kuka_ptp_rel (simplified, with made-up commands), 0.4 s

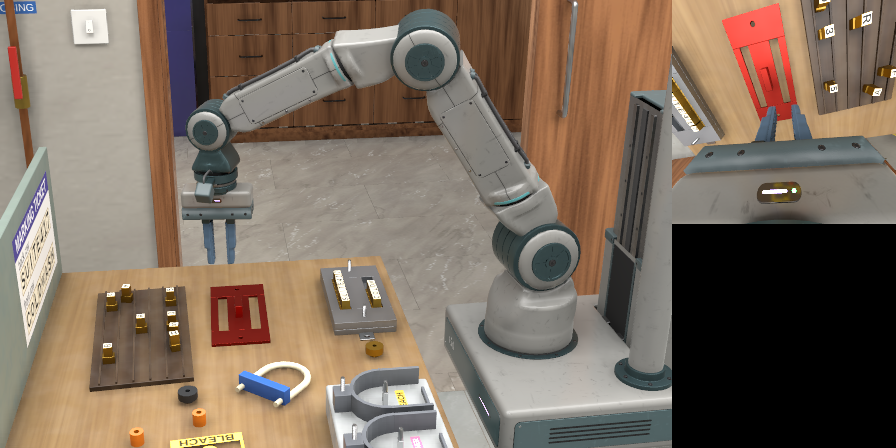R joints -5 25 -22 94 10 63 -101, 563 -99 93, -1 0 -100, 99 -14 -1, 21. Torso joints 429. Base. Camera 578 1313 737, -13 -91 -39, -99 14 0

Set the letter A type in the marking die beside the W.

PTP_REL {A1 4.30, A2 16.63, A3 1.71, A4 -28.40, A5 3.30, A6 11.71, A7 4.17}
